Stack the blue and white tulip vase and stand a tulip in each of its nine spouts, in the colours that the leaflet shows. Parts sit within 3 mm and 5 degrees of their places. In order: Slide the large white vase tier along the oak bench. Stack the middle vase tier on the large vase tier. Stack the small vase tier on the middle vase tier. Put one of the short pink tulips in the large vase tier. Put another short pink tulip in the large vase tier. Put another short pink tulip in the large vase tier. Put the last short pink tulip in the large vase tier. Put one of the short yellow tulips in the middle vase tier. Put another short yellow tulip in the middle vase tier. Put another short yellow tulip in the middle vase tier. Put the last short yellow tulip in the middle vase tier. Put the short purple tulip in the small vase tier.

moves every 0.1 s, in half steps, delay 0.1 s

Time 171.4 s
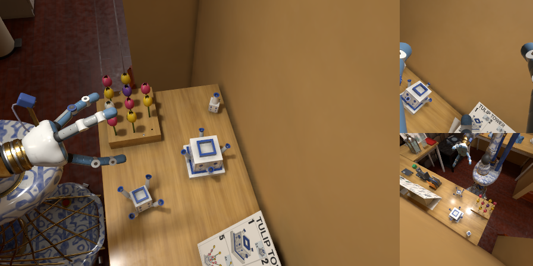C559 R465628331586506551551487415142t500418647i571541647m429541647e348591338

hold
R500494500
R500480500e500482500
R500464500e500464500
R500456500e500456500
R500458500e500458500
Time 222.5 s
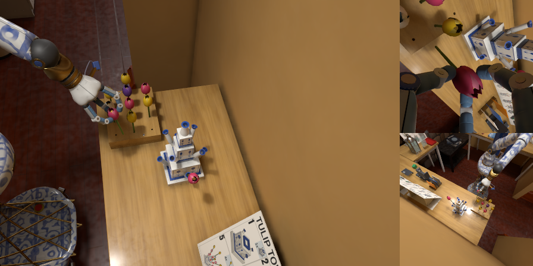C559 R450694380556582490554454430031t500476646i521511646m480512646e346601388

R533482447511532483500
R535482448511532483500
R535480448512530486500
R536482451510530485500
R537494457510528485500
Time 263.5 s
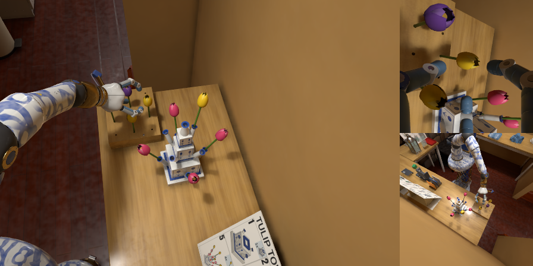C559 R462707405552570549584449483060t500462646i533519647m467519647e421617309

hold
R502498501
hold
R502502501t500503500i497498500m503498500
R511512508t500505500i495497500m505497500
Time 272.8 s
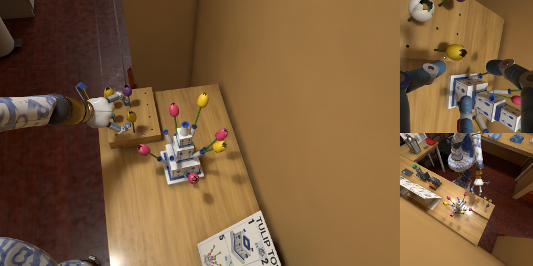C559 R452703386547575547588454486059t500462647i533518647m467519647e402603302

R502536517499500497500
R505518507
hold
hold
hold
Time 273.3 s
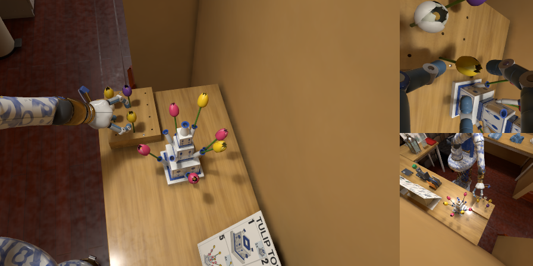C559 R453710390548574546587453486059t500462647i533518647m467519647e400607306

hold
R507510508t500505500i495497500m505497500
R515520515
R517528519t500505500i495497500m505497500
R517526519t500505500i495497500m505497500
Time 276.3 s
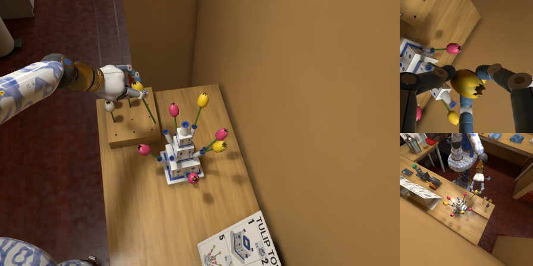C559 R471668386556571544567431527031t500476646i520511646m479511647e415593287

R514516492
R507516495
R503506499500500500500
R500500500
hold
hold
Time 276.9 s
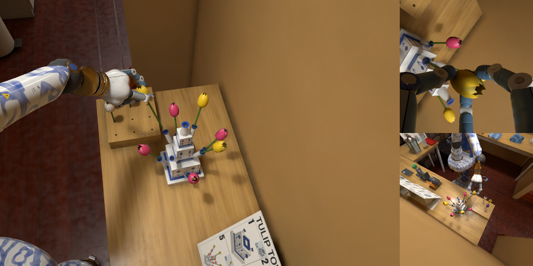C559 R473671385556571543566430529031t500476646i520511646m479511647e416593287

hold
R508512498
R515524497
R515526497
R512524495
R510526494
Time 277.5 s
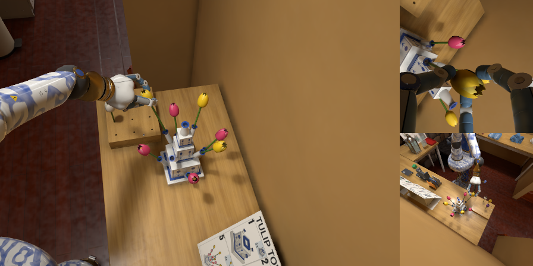C559 R476676384556571543566430529031t500476646i520511646m479511647e417595289

R510528494
R507530495499498497500
R507534495497500496500
R507536495497500496500e502514517
R506530497498500495500e501512514
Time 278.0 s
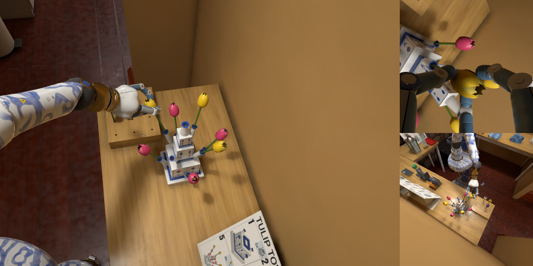C559 R478685383557570542564429530031t500476646i520511646m479511647e418598293

R504516497e500508509
R500504500498500499500e500502504
hold
Rm506495497
hold
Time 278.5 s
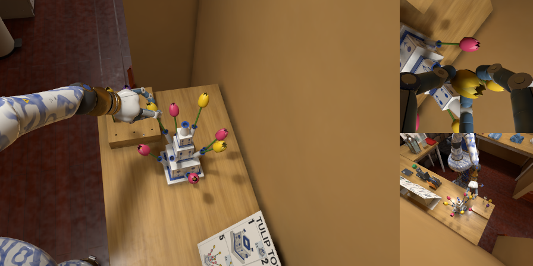C559 R479687383558570541563429531031t500476646i520511647m479512647e418599294

R501500498i496499499m505496498
Rt500502499i498499499m502499499
R498498499t500499500i501500500m500501500
Ri501501500m499501500
R498498499t500498500i502501500m499501500
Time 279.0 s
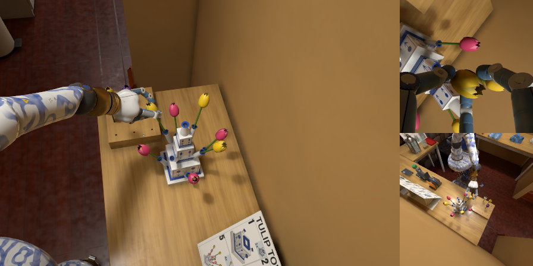C559 R478687382558570541563429531034t500475646i521511647m478512647e417598294

R490488493t500497500i502501500m498501500
R479474484t500495500i504503500m496502500
R460460490501498503500t500490500i509506500m491505500
R443450503501494507500t500491500i510506500m491506500
R432458524499488511500t500493500
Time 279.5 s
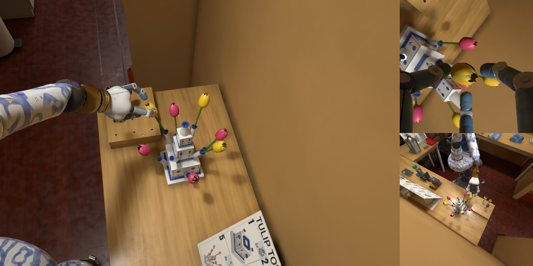C559 R470679381556571543564430532052t500465646i529516647m471517647e414593288

R426474548499484515500
R424504561498482520500m498501500
R425534559500480521500
R431554556501480519500
R435566553499482518500
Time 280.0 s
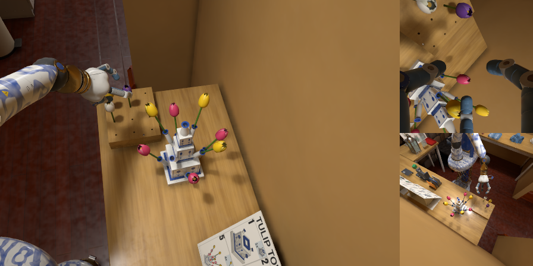C559 R449682396536578550568441543060t500462646i533519647m467519647e418597293

R436572551499482518500
R439574549501482519500
R450572546501486514500
R468572542501490510500
R482560533501492507500
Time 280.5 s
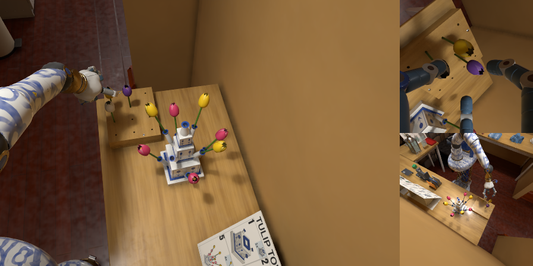C559 R434702410518582554569451553060t500462646i533519647m467519647e422612305

R495544522
R501526510
hold
hold
hold
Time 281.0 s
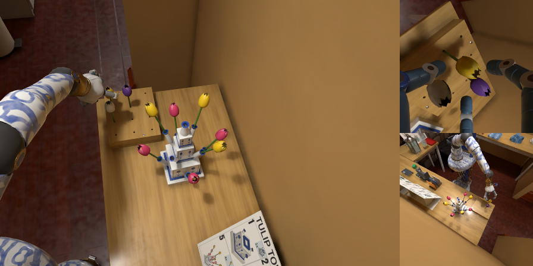C559 R434708413516583554569452554060t500462646i533519647m467519647e423617308

R504510509t500501500i498499500m502499500
R507522517t500505500i495498500m504497500
R507528520m504497500
R506528519t500505500i495498500m504497500
R505524516t500505500i495497500m505498500
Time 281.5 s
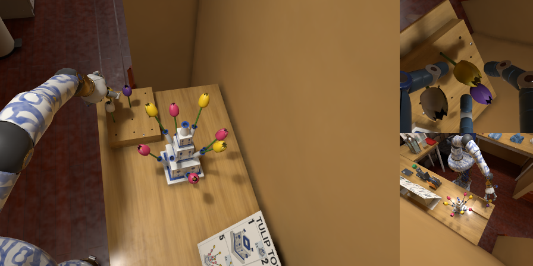C559 R435714417516583554569452554050t500467646i528517647m471516647e424624312

R505520512t500505500m505498500
R502512505t500505500i496497500m505498500
Rt500505500i496497500m504497500
Rt500505500i495497500m504497500
Rt500505500i495497500m504497500
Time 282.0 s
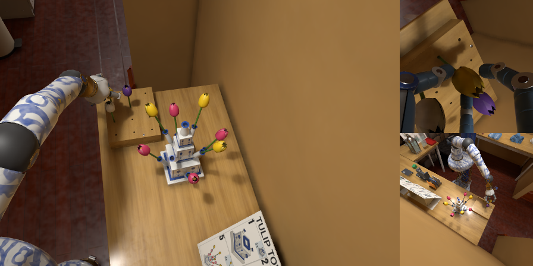C559 R436717419516583554569452554035t500475646i522513647m477513647e424627314

Rt500505500i495497500m505497500
Rt500501500i498499499m502499499
Rt500504498i494497497m506496497
R500496500
R500476500
R500454500m506497498e510482485
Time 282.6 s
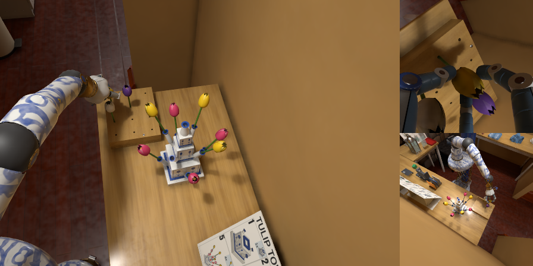C559 R436716419516583554569452554031t500476646i520511646m479512647e424626313

R500436500
R503424499
R503412499501496498500
R504406497502494496500
R504402493505492496500
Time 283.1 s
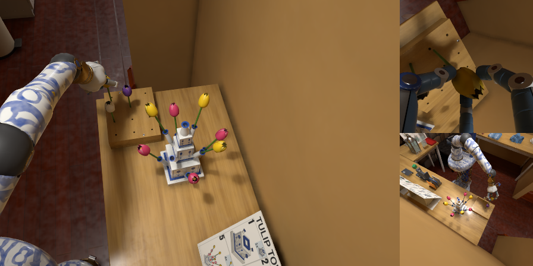C559 R436696419516582555567450555031t500477646i520511646m479512647e426617307

R506400489506488494500
R516404475508486493500
R528414456509486491500
R540442435508486493500
R548470419507484492500
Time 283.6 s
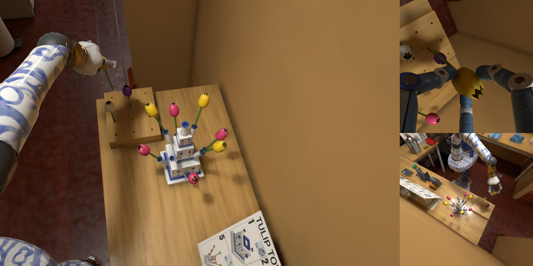C559 R440670411515577563557442558031t500477646i520511646m479512647e429601291

R556492410507486492500e539460412
R555504407506488494500e539470412
R555508407506486494500
R556508410506486494500
R557506408507488495500
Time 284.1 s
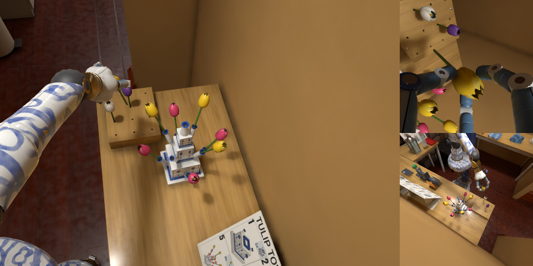C559 R455669386512571569544433561031t500477646i520511646m479512647e438593266

R557506408506488497500
R557504408505486496500
R556498410506486494500
R556492410507488495500
R554488409507488495500
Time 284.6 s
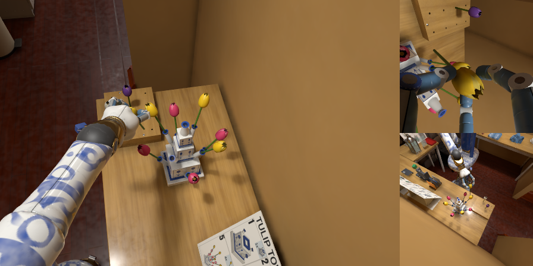C559 R470669361508566574532428561031t500477646i520511646m479512647e450598237

R556484410508486493500e547570380
R557484412508486493500e541580383
R552494426507490495500e532578408
R544508444506492497500e525572434
R533522473504494497500
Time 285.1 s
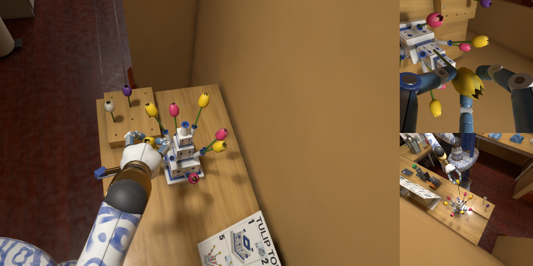C559 R484666338504561579520422559031t500477646i520511646m479512647e459616210

R518528496
R506520506
hold
hold
hold
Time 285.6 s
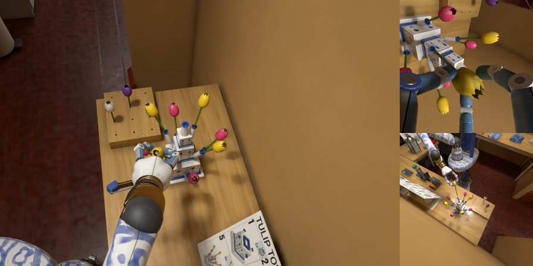C559 R487671336503560580519421559031t500477646i520511646m479512647e461620210

R502512508
R506524515499500497500
R506528515
R503524511
R502526508501502498500
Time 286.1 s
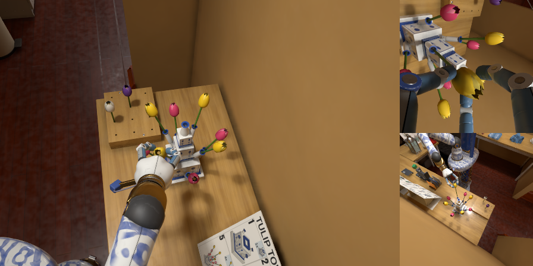C559 R489675339504560580518421559031t500477646i520511646m479512647e463621213

R504528509
R504532509504500497500
R503534506i496498499m506496498
R503534506504500497500
R503530506504500497500
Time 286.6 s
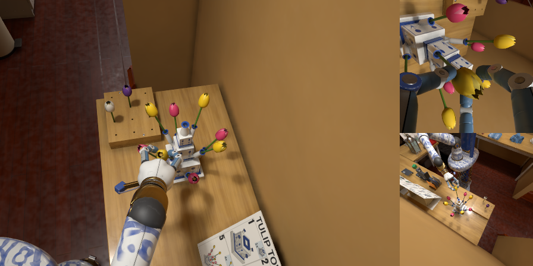C559 R490684342505558581517419557031t500477646i520511646m479512647e466624216

R501518503
Rt500503499i497498499m505497498
Ri497499499m504497498
Rm504496498
Rt500502499i498499499m503497498
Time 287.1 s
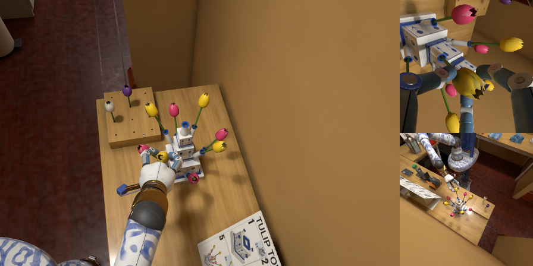C559 R490687342506557582516419556031t500477646i520511647m479512646e466624217

Rt500501500i499500500m501499500
Rt500499500i501500500m500500501
R501498498t500498500i501501500m499501500
R502498496t500498500i502501500m498501500
R499490486t500497500i502501500
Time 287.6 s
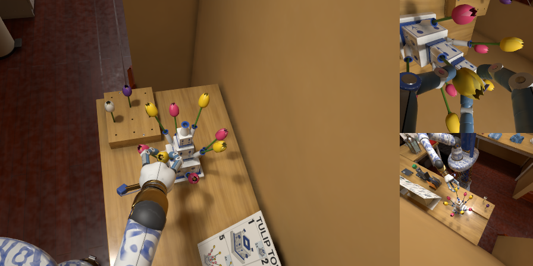C559 R490687342506557582516419556034t500475646i522512647m478513647e466625216

R497476471t500495500i506503500m495503500
R496454461502504501500t500489500i510506500m491505500
R497436464503508504500t500490500i509506500m491505500
R493420487500514509500
R488414518500522513500t500497500
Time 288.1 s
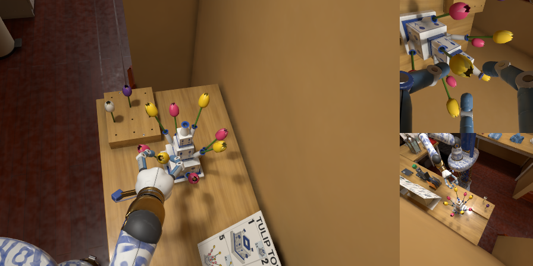C559 R489675334509557582520419554055t500464646i531517647m469518647e458617209

R478438554501526514500
R469470581501526514500
R467496594501524514500
R464510596501524514500
R464516595500524512500
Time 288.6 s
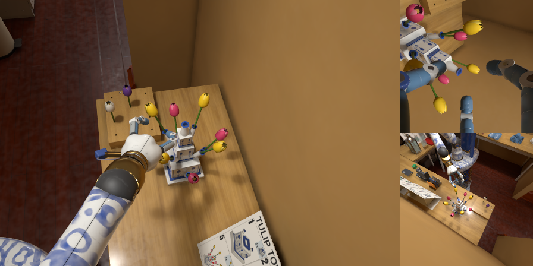C559 R482666353519559579544423547059t500462646i533519647m467519647e445594237

R464516595500522512500
R465514593500522512500
R466516591500522509500
R465516593500522509500
R467516594500524509500
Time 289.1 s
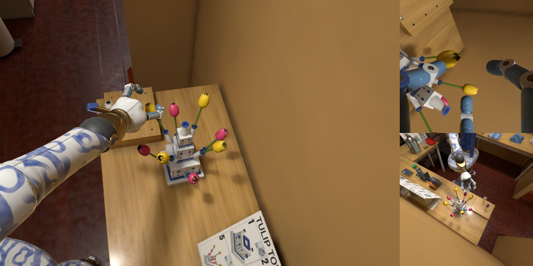C559 R473670379527560575561429535059t500462646i533519647m467519647e429590271

R465520593500524509500
R459524592499524511500
R453538582499526511500
R447552572500526512500
R441564554501524510500
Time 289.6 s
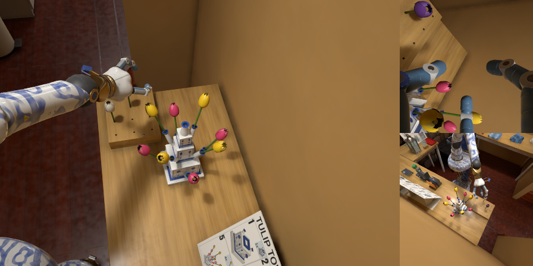C559 R463678403535565568576438519059t500462646i533519647m467519647e408600299

R440574535501524510500
R439580524501524510500
R442584519500522509500
R458582518501516507500
R480574521500512504500
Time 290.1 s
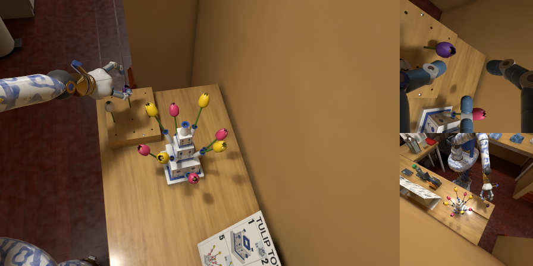C559 R447699412541569560585447502059t500462646i533519647m467519647e388617313

R496556520
R504538518500502500500
R507520508
hold
hold
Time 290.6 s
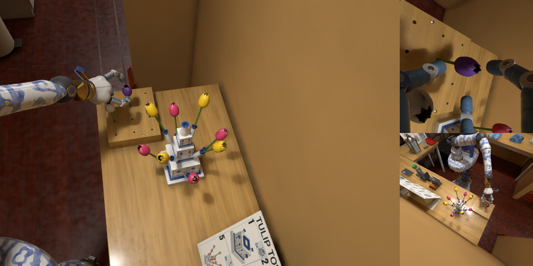C559 R447710417543569558586449498059t500462646i533519647m467519647e388626318

hold
R500500500
R503504504t500505501i495497500m505497500
R508512511t500505501
R511520517t500505500i495497500m505497500
R515526519t500506500i495497500m505497500
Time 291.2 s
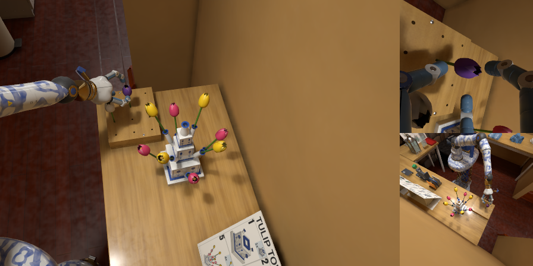C559 R448712418543569558586449498051t500467647i529516647m471517647e389629320

R515524519t500507500i495497500m505497500
R512520516t500506500i495497500m505497500
R509514509t500506500i495497500m505497500
Rt500506500i495497500m505497500
Rt500506500i495497500m505497500
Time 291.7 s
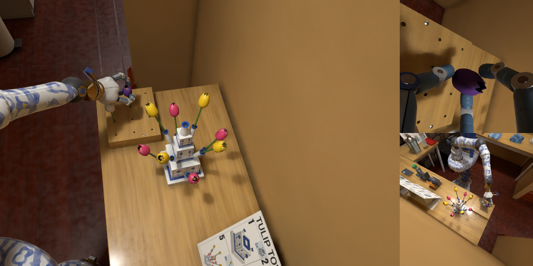C559 R451718422543569558586449498035t500475647i522513647m478513647e392635322

R500498500t500502499i497499499m502498499
Rt500505497i493496496m507496496
hold
Ri494497497
Ri495497498m506497498
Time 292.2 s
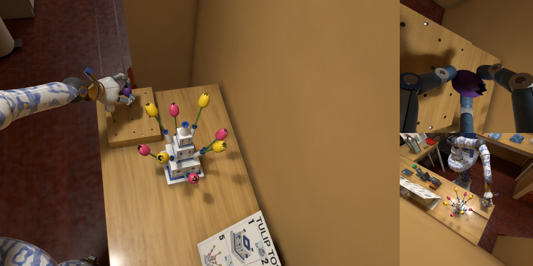C559 R451718422543569558586449498031t500477646i520512646m479512646e392635322

R500488500
R500468500
R501446498
R503428499
R511418497e519448478
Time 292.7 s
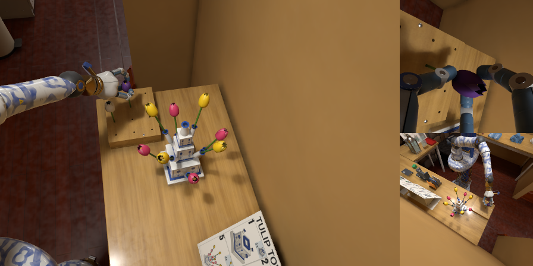C559 R451707422542569558586449498031t500477646i521512646m479513646e392628320

R530416491e531446476
R552418485499500502500e541452475
R565422481
R573422478
R574422477
